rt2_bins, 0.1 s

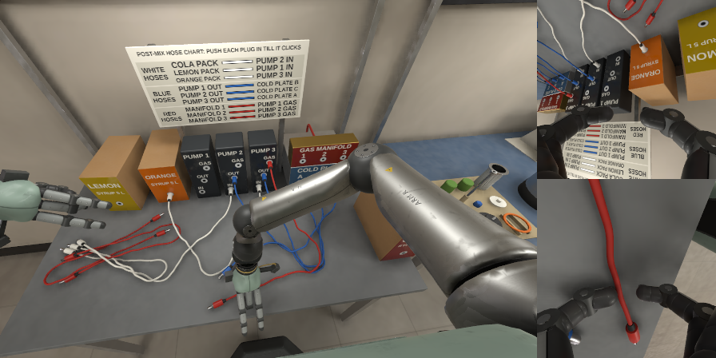R 324 41 4, -22 12 -97, -96 -18 19, 18, tips 0 -18 128, 23 102 129, 0 17 131, -23 102 129. L 492 387 331, 54 -39 -74, 58 82 -1, 26, tips 0 23 129, 23 -102 129, 0 -21 130, -23 -103 129. Base. Camera 132 -7 738, 66 -9 -74, -13 -99 0

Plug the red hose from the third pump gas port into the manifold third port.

0 127 134 127 133 126 126 215 128 128 128 128 128 128 128 128 128 128 128 128 128 128 128 128 128 128 203 128 128 128 128 128 128 128 128 128 128 128 128 128 128 128
